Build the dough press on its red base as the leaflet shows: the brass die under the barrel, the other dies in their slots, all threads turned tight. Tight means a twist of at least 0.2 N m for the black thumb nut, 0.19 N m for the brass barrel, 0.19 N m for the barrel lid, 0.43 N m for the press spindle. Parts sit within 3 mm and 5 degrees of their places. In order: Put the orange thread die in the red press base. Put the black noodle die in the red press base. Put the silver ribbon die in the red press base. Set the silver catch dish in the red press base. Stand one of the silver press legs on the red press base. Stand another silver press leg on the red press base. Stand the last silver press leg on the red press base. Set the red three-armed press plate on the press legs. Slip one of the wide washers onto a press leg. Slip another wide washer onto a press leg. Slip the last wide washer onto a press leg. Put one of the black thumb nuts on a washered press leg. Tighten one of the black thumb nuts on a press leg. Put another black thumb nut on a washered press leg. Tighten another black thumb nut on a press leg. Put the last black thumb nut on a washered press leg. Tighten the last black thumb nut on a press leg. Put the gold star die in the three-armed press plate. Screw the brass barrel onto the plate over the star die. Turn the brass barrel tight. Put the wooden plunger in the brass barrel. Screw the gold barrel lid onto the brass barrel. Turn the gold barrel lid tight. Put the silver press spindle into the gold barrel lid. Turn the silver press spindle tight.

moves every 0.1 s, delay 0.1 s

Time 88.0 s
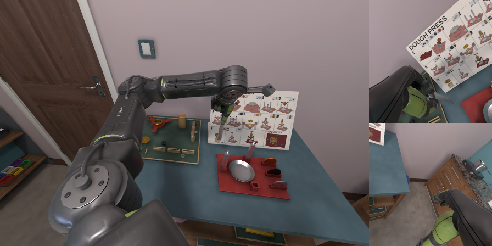C538 R625580236501600500578500563096t515488623i521606624m504606625r487607622l472604602e607568153 L541584363500600501488501401004t515469624i516445625m507455563r490458556l478458551e462551355 E551538

L535505458e546479496
L533507457499500500500t505472489i505527487e545475492
L532508457e545474488
L530512457e546474483
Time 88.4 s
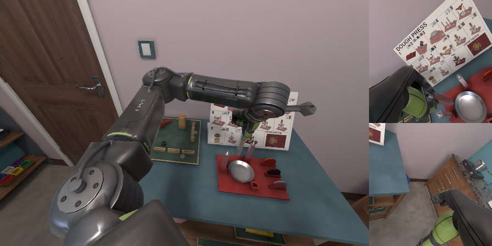C538 R625581236501600500578499563096t515488623i521606624m504606625r487607622l472604602e607568153 L556588345500600500488500401004t515469624i516444626m507455563r490458556l478458551e482544353 E551538

L527518458e544476480
L523524461e542492481
L517527469e534508487
L509527481e522514493
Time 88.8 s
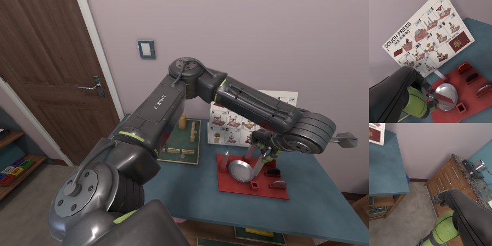C538 R625581236501600500578499563096t515488623i521606624m504606625r487607622l472604602e607568153 L568597327500600500488500401004t516469624i516444626m507455563r490458556l478458551e501535346 E551538

L502519492
L499509498
hold
hold
